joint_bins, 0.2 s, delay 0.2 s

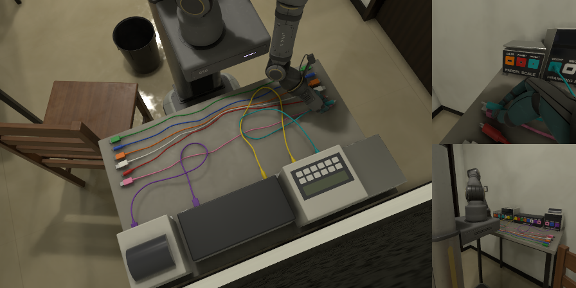R joints -57 48 -21 130 -8 -50 76, 395 283 21, 3 68 -74, 100 -5 0, 1, tips 16 30 104, 13 50 105, 6 37 56. Torso joints 575. Base. Camera 732 -175 974, -34 9 -94, 37 93 -5

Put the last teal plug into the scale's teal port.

118 109 124 135 153 146 121 1 128 131 127 128 125 126 128 129 126 128 128 128 128
